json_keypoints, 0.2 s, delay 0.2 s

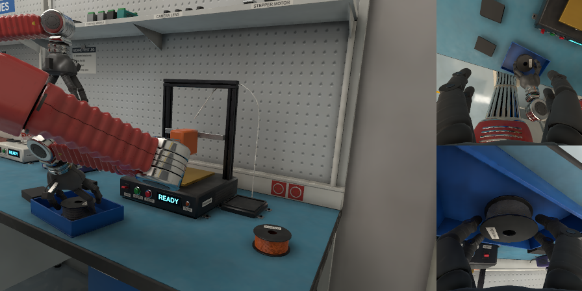R 423 -122 892, 50 6 -87, -12 99 0, 91, tips 18 -55 147, 18 53 146, -18 54 146, -18 -56 146. L 471 -29 1184, 0 0 -100, 0 -100 0, 126, tips 18 74 147, 18 -74 147, -18 -74 147, -18 74 147. Camera -307 -698 1226, 97 20 -15, 21 -98 6
{"right": {"points": [363.4, -129.1, 996.0, 429.8, -176.9, 892.1, 416.4, -66.5, 892.2], "thumb": [18.4, -54.6, 146.7], "index": [18.4, 52.7, 146.0], "middle": [-18.4, 54.4, 146.3], "ring": [-18.4, -56.1, 146.1]}, "left": {"points": [471.4, -29.4, 1303.9, 471.2, -102.4, 1183.9, 471.0, 43.7, 1183.9], "thumb": [18.4, 74.0, 146.6], "index": [18.4, -74.0, 146.6], "middle": [-18.4, -74.0, 146.6], "ring": [-18.4, 74.1, 146.5]}}

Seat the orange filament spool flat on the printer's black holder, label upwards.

{"right": {"points": [359.9, -133.3, 1050.9, 427.2, -192.6, 947.0, 412.3, -60.1, 947.3], "thumb": [18.7, -64.6, 146.7], "index": [18.4, 64.6, 146.2], "middle": [-18.4, 65.3, 146.5], "ring": [-18.4, -66.2, 146.3]}, "left": {"points": [471.3, -29.4, 1304.0, 471.2, -102.4, 1184.0, 471.1, 43.7, 1184.0]}}
